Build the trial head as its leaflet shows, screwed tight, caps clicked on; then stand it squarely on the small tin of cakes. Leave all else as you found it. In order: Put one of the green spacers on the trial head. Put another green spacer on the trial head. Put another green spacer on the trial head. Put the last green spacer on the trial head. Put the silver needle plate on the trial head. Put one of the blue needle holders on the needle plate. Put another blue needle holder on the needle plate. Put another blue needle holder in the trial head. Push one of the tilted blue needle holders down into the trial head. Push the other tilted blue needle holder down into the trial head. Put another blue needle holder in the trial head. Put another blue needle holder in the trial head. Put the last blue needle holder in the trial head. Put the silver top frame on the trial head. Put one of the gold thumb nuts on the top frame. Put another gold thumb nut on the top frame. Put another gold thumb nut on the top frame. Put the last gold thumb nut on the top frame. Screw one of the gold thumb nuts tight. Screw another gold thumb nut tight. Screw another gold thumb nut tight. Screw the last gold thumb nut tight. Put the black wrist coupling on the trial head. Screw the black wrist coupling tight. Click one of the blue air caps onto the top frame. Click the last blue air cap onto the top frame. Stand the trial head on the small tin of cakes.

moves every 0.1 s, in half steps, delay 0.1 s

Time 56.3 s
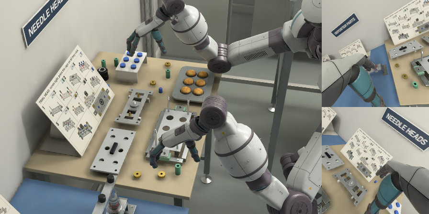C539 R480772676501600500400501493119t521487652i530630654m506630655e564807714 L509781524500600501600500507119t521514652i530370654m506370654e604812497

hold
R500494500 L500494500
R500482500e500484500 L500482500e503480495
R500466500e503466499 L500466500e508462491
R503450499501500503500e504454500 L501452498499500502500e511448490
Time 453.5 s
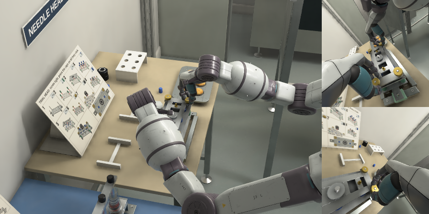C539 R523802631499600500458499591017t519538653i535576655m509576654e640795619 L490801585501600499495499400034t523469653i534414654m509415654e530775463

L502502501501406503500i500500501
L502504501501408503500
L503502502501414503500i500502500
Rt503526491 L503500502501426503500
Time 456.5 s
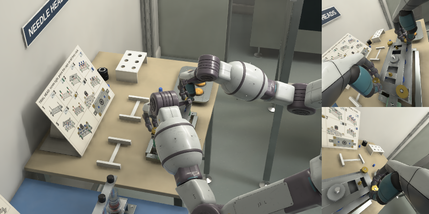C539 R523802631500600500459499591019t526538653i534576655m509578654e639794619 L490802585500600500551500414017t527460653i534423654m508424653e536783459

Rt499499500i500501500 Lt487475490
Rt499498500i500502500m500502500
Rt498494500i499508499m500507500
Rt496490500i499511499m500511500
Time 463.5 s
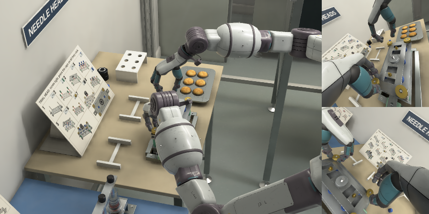C539 R502793637500600501400500497039t522528653i534588654m509587654e641748652 L490802585500600500550500414018t520461653i534424654m508422654e536783459

R502546501t500505500i500496500m501495500
R501534503t500509500i500493500m501492500
R501520503t500510500i500490500m500490500
Rt500511500i500489500m500490500
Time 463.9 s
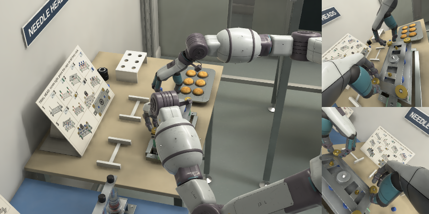C539 R503801637500600500400500497030t522533653i534584654m509583654e641751651 L490802585500600500550500414018t520461653i534424654m508422654e536783459

Rt500499500i500494500m500499500
R500504500t500504498i499501499m500499498
Rt501510496i498500498m499496497
Rt501515496i499497499m499494498
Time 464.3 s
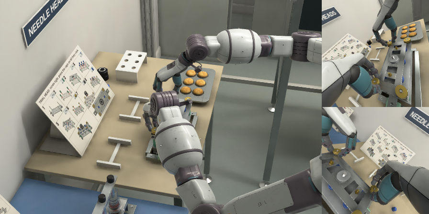C539 R503802637500600501400500497022t521536654i534578655m509579654e642752651 L490802585500600500550500414018t520461653i534424654m508422654e536783459

Rt501508498i499498500m500496499 Lt494475491
Rt501508498i500497499
Rt502511497i499495498m500494498
Rt502519494i499491497m499490496
R497502501498504499500t503521493i499491497m499489495
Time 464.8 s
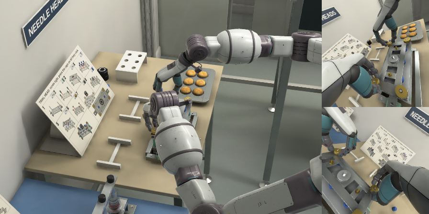C539 R503802637500600501400500497020t521538653i534579654m509578654e642752651 L490802585500600500550500414018t520461653i534424654m508422654e536783459

R497502501498514499500t503522493i499490497
R496502500500526500500t503524492i498489497m500489496
R496502500500532500500
R498502499500532500500t504524492e497502498 Lt495476491
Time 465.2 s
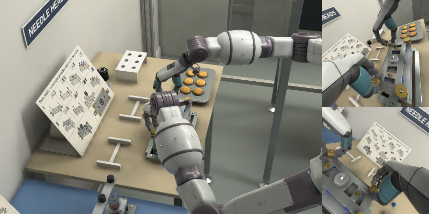C539 R503802637500600500400500507018t521539652i534578653m509577653e641752651 L490802585500600500550500414018t520461653i534424654m508422654e536783459

R498502499500520500500
hold
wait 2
R499502502500502500500
R499502502500512500500
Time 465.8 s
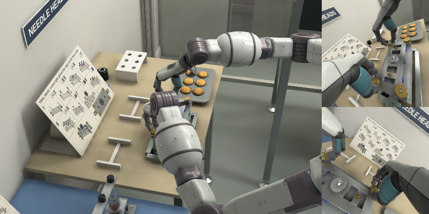C539 R503802637500600500402500522018t519539652i534578654m509577654e641753651 L490802585500600500550500414018t520461653i534424654m508422654e536783459

R499502502500524500500t507524492m499489495 Lt496476492m500511495
R500502500500536500500
R499504502500544500500
R499504502500540500500
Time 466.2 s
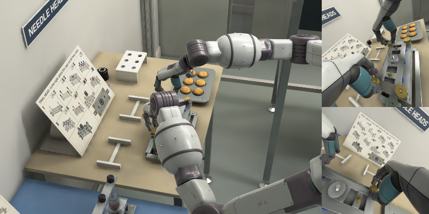C539 R503802637500600500407500537018t520539652i534578654m509577654e640754650 L490802585500600500550500414018t520461653i534424654m508422654e536783459

R499504502500530500500
R499504502503518499500
hold
Rt506518495i499494498m500491497
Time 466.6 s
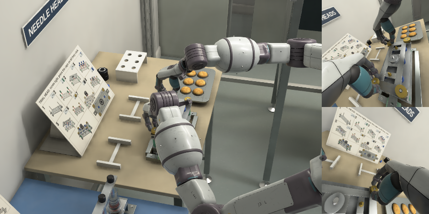C539 R502802637500600500417500556015t520541652i534576653m508577653e637757647 L490802585500600500550500414018t520461653i534424654m508422654e536783459

Rt501511496m500493497
R499512502500502500500
R500512500498510499500t501512496m500492497
R500512500498522499500t501513495i499496499m500491496 L499500502t497476492i498512496
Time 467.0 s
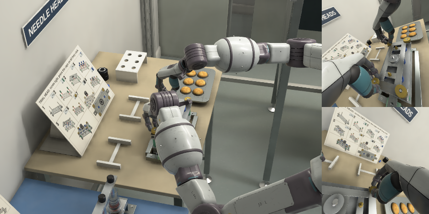C539 R502801637500600500418500557007t522547650i533573652m509576653e637757647 L490802585500600500550500414018t520461653i534424654m508422654e536783459

R500512500501536498500
R500512500501544498500t503515494i499496499e467512481
R500512500501540498500e470508483
R502512501499530497500
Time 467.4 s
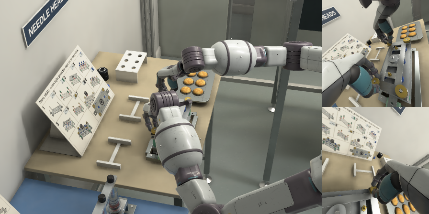C539 R502801637499600500434500575006t519548650i533572652m509577654e632759645 L490802585500600500550500413018t520461653i534424654m508422654e536783459

R502512501499518497500
hold
Lt498476492
hold
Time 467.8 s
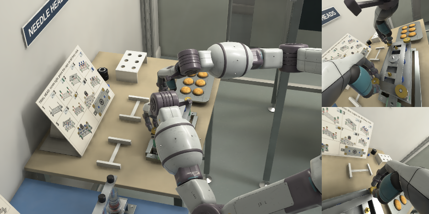C539 R502801637500600500445499583006t518548650i533572652m509577654e629759643 L490802585500600500550500413018t520461653i534424654m508422654e536783459

R502512501498498499500t505514496
R501512503498486499500t505506498i499501500m499494497
R501510503501466498500t503492502i500509502m499503500
R501510503501440498500t502482503i501514502m500510501
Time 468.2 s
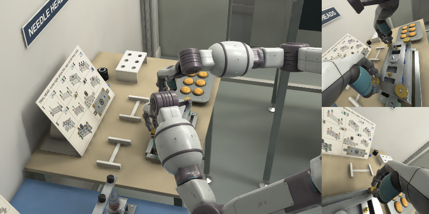C539 R502801637500600500438500578006t519548650i533573652m509577653e630759643 L490802585500600500550500413018t520461653i534424654m508422654e536783459

R501508503500418500500t501479503i501515502m500511501
R502510501500412500500t501478503i501508501e550468533
R502512501500416500500t500484503i500501500m500501500e535458530 Lt499476492i497512496
R498500503499430502500t500501501i500495500m500495500e519464522
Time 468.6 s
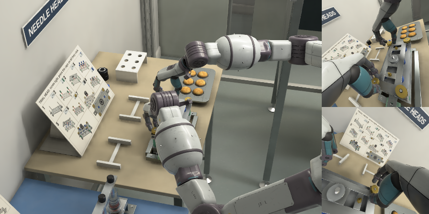C539 R503803637501600501405501531040t522528653i534588655m509587654e639754649 L490802585500600500550500413018t520461653i534424654m508422654e536783459

R498500503496448502500t499504500i500491500m500491500
R500504500496468502500i500489500m500489500
Rt500503499m500493500
R499502502498502499500t501511498i499498499m500499499
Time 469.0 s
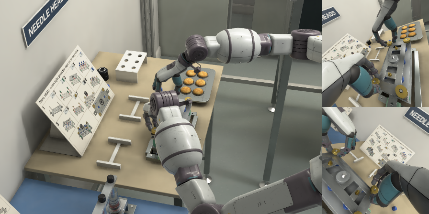C539 R502802637500600501400500498027t521530653i534578655m509577654e641749652 L490802585500600500550500413018t520461653i534424654m508422654e536783459

R500504500498514499500t501519496i499496498m500497497
R500504500500528500500t502526492i498491496m500492495
R500502500500542500500t503525492i498489496
R500502500500550500500i498488496m499491497
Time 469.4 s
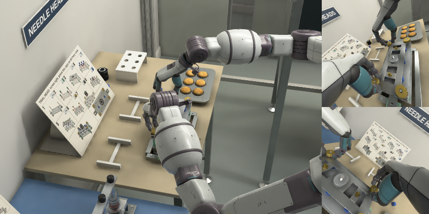C539 R502802637500600500401500513018t520538652i534577654m509576653e641750652 L490802585500600500550500413018t520461653i534424654m508422654e536783459

R499502502500554500500m499489496 Lt500475491
R499504502500546500500t506521494e485510490
R500512500500532500500t503512497i499496499m500493498
R500512500501518498500t504513496i499496499m499492497
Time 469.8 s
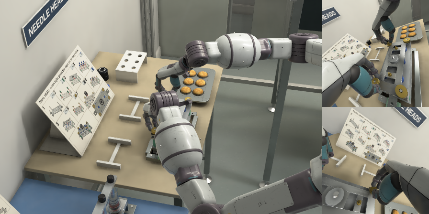C539 R502801637500600499411500546006t519546650i533571652m509576653e639752650 L490802585500600500550500413018t520461653i534424654m508422654e536783459

R500512500501508498500t505514495
hold
Rt506515495i499495498m500490496
hold
R502512501501508498500
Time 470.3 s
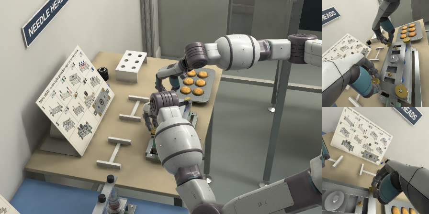C539 R502801637500600500414500550006t518547650i533571652m508576654e638753649 L490802585500600500550500413018t520461653i534424654m508422654e536783459

R502512501500518500500
R500512500498532499500
R500512500499544497500
R500512500499544497500
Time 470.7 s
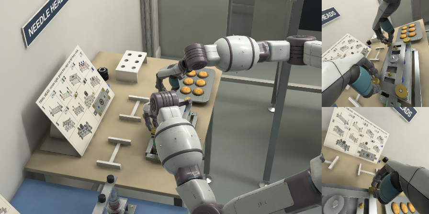C539 R502801637499600500421500561006t517547650i533571652m509576654e636754648 L490802585500600500550500413018t520461653i534424654m508422654e536783459

R502512501501536498500e475508486
R502512501501522498500
hold
R502512501499504497500
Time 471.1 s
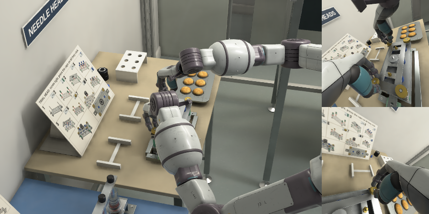C539 R502801637499600500437499578005t515548650i533571652m509576654e631756645 L490802585500600500550500413018t520461653i534424654m508422654e536783459

hold
Rt509513496 Lt501475492i497513495
R502512501501492498500t508510497i499497499m499493496
R502510501501476498500t508497501i500505501m499501499
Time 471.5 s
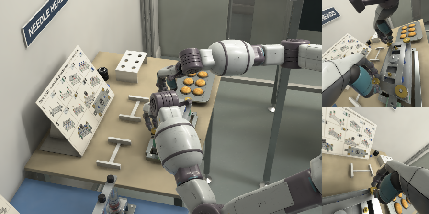C539 R502801637500600500439500579005t514548650i533571652m509576654e630756645 L490802585500600500550500413018t520461653i534424654m508422654e536783459

R502510501499454497500t506484503i501514502m500509500
R501510503498430499500t505481503i501514502m500511501
R500510500500418500500t504478504i501514502m500510502
R501512498500418500500t503478504i500505501m500504501e536466526
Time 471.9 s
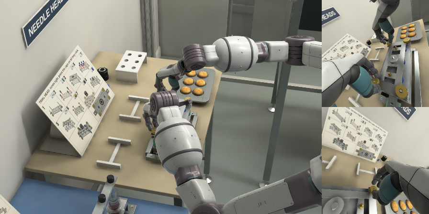C539 R502801637501600500416500555019t520544650i534583654m509583654e636754649 L490802585500600500550500413018t520461653i533424654m508422654e536783459

R497504501499428502500t501498501i500497500m500497500e521460523
R497496505498446503500i500491500m500492500
R499502502496464502500t499505500i500489500m500490500
R500502500497482501500t499501500i500489500m500489500
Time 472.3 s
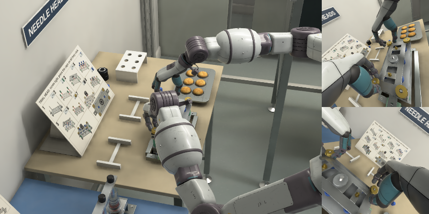C539 R502802637500600501400500506034t522529653i534583655m509583655e641747653 L490802585500600500550500413018t520462653i533424654m508422654e536783459

R498502499497498501500t500507499i499498499m500499499
R498504499498510499500t501517496i499496497m500497497
R501504498500524500500t502525493i498492496m500494495
R500502500500538500500t502525492i498489496m499490495
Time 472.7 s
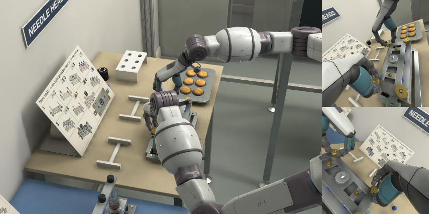C539 R502802637500600500400500501022t521535653i534577654m509577654e641747653 L490802585500600500550500413018t520462653i533424654m508422654e536783459

R500502500500548500500t503523493i498488497
R498502499500552500500
R499502502500548500500t506522493i498488496m500490496e484508492
R499504502500536500500m500489496
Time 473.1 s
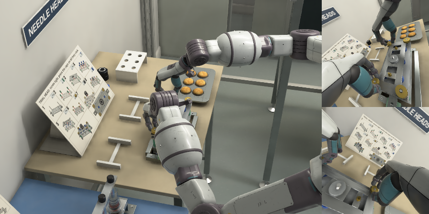C539 R502802637500600500406500534016t518539652i534575654m508576653e640750651 L490802585500600500550500413018t520461653i533424654m508422654e536783459

R501510498501522498500t503512497i499495499m500493498
R501512498501510498500t504513496i499496499m500492498
Rt504514495m500492497
hold
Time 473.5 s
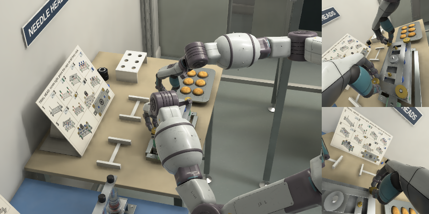C539 R502801637499600500414500551006t519547650i533570653m509575653e638750651 L490802585500600500550500413018t520461653i533424654m508422654e536783459

Rt505515495i499495498m499491496
R500512500501504498500
R500512500499514497500
R500512500498526499500
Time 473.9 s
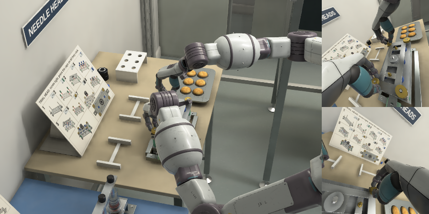C539 R502801637500600500415499553006t518547650i533570653m508575653e638751650 L490802585500600500550500413018t520461653i533424654m508422654e536783459

R502512501500540500500
R501512498501544498500
R501512498499538497500
R500512500499526497500
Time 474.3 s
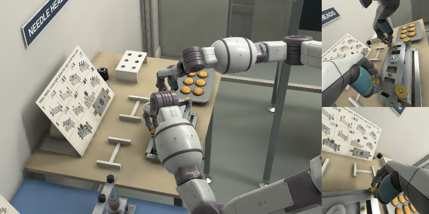C539 R502801637499600500433499574005t515548650i533570652m508575653e633753648 L490802585500600500550500413018t520461653i533424654m508422654e536783459

R502512501e489500495
R502512501499504497500
hold
hold
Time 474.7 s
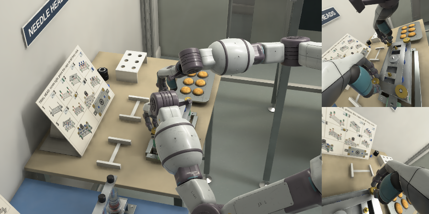C539 R502801637499600500439500579004t514548650i533570652m508576653e631754646 L490802585500600500550500413018t520461653i533424654m508422654e536783459

R503512499501512498500 Lt502475491m501511496
R503514499501524498500
R503514499499528497500
R500514500499528497500
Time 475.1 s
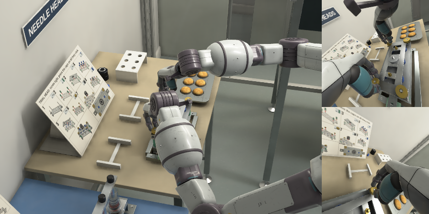C539 R502801637499600500448499585004t514548650i533570652m508576653e629755645 L490802585500600500550500413018t521461653i533424654m510422654e536783459

R500514500499518497500
hold
hold
R503512499499488497500t510512496
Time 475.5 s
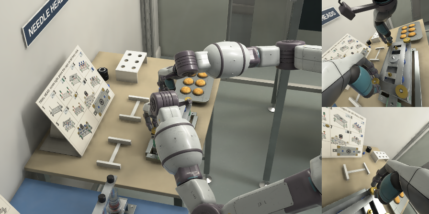C539 R502801637499600500457499590004t513548649i533570652m508576653e625756643 L490802585500600500550500413018t521462653i533424654m510422654e536783459

R503510499499474497500t510505499i499501500m500495498
R502510501499452497500t507491502i500510501m501505500e539484525
R502510501501432498500t506482504i501513502m501511501e553476532
R500510500500416500500t505479504i501515502m501512501e559474534
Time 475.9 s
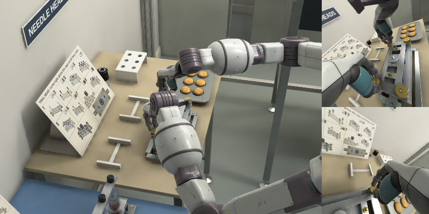C539 R502801637500600500440500580006t517548650i533573652m508576653e630754646 L490802585500600500550500413018t521461653i533424654m510422654e536783459

R501510498498410499500t504478504m500507501
R503512499498412499500t503480502
R498500503498422503500t501503500i500498500m500498500
R498500503498442503500t499514500i500493500m500495500
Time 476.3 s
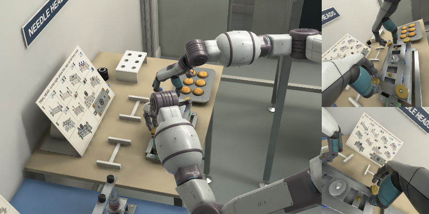C539 R503802637502600501402501522043t523523654i534587655m509587654e639749652 L490802585500600500550500413019t521462653i533424654m510422654e536783459

R499504502498462503500t499516500i500490500m500492500
R500504500497480501500t499512500i500489500m500490500
Rt500499499i500495500m500495500
R498504499498508499500i499500500
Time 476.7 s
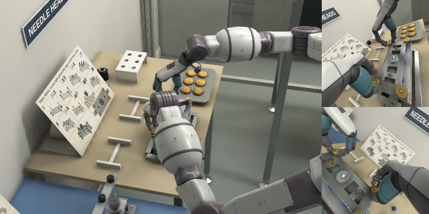C539 R503802637500600501400500498022t522536654i534578655m509579654e641747653 L490802585500600500550500413018t521462653i533424654m510422654e536783459

R498504499500520500500t500513496i499495498m500497498
R500504500500534500500t502525494i498491497m499493497
R500502500499546502500t503532490i498487496m499489495e498506496
R500502500500552500500t504529491
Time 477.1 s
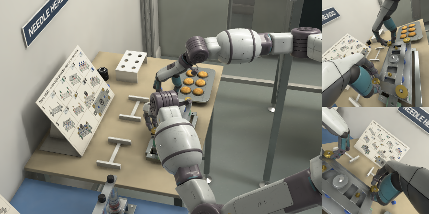C539 R503802637500600500401500517019t520538653i534577654m509577654e641748653 L490802585500600500550500413018t521462653i533424654m510422654e536783459

R499502502500550500500
R498506503500540500500t507526491m499488495
R499510502501528498500t505518494i499493497m500491496
R500512500501514498500
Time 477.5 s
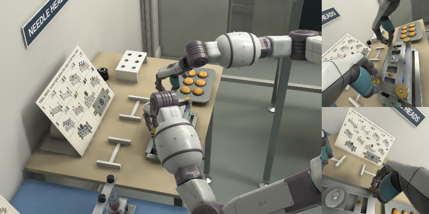C539 R502801637500600499411500546005t519548651i533571653m509576653e639750651 L490802585500600500550500413018t521462653i533424654m510422654e536783459

Rt505515494i499495498m500491496
Rt505516494i498494498
hold
R499512502501502498500t505517494m499490496
R501512503501508498500
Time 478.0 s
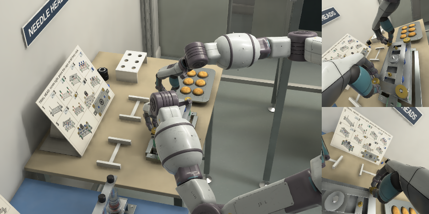C539 R502801637500600500414500551005t518548651i533570653m509576653e638750650 L490802585500600500550500413018t521462653i533424654m510422654e536783459

R501512503500514500500
R501512503500516500500 Lt503474491i498513496m499511496
R501512503501516498500
hold
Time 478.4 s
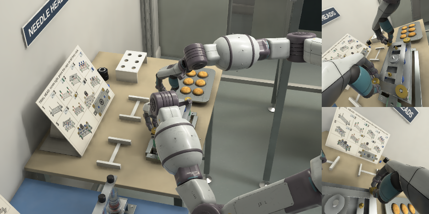C539 R502801636499600500418500557005t516548651i533570653m508576654e636751650 L490802585500600500550500413018t521461653i533424654m510422654e536783459

hold
R502512504
hold
Rt508516494
R502512504498502499500t507508497i499500499m500495497
R502510504498498499500t506493501i500510501m500504499
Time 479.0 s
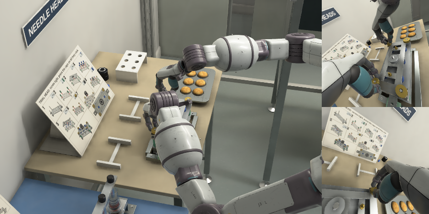C539 R502801636500600500420500560005t516548651i533569653m508576654e635752649 L490802585500600500549500413018t521461653i534424654m509422654e536783459

R502510504501474498500t506482503i501512502m500510501e517488511
R501508503501450498500t505480503i501515502m500511501e527480517
R502510501500450500500t504478503i501511501e524484515
R502514501499460502500t503480503i500506501m500502501
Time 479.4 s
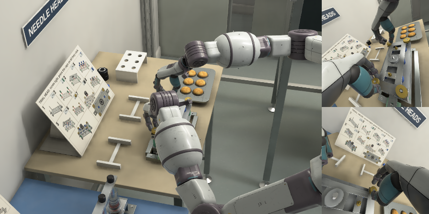C539 R502801637500600501410500545022t521541651i534582654m509585654e638749651 L490802585500600500549500413018t521461653i534424654m509422654e536783459

R499504502499464502500t500494501
R499500502500468500500t499502500
R500504500498480499500t499505500
Rt499504500
